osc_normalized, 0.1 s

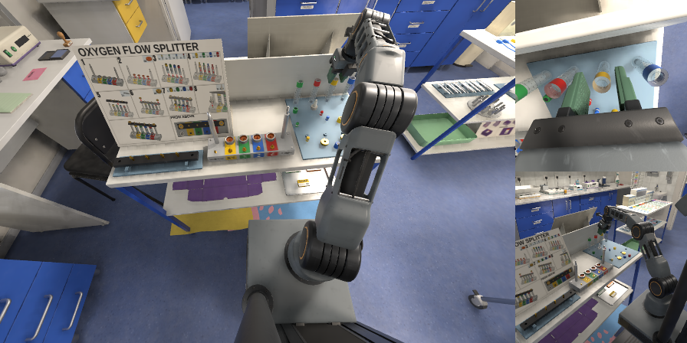R 663 -146 116, 34 4 -94, 10 -99 0, 38. Base. Camera 8 166 495, 52 -1 -86, -1 -100 0

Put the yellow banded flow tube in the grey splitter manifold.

[0.001, 0.001, -0.032, 0.000, 0.000, 0.000, 0.20, 0.000, 0.000, 0.000]
